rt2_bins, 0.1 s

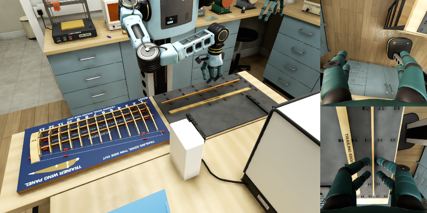R 386 4 939, 0 0 -100, -98 19 0, 13, tips 18 -15 131, 19 14 131, -19 15 131, -19 -15 131. L 303 507 1110, 0 0 -100, 0 -100 0, 112, tips 19 66 131, 19 -66 131, -19 -66 131, -19 66 131. Base. Camera 946 -637 1482, -64 40 -66, 55 83 -3

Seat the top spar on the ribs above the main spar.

0 130 138 128 128 128 128 225 128 128 128 128 128 128 128 128 128 128 128 128 128 128 128 128 128 128 0 128 128 128 128 128 128 128 128 128 128 128 128 128 128 128
